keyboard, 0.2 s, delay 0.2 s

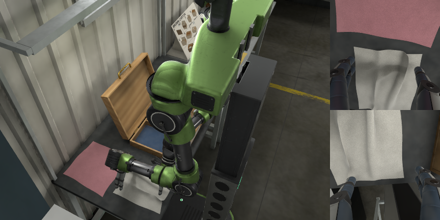R 7 1307 759, 0 100 1, 43 -1 90, 126, tips 0 -75 146, 12 74 147, -12 74 146. L -196 1307 785, -2 100 -4, 43 5 90, 126, tips 0 76 146, 12 -74 146, -12 -74 146. Base. Camera 1357, 0 73 69, 100 0 0

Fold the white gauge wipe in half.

R> a1 s3 k1 x1 L> d2 w2 k1
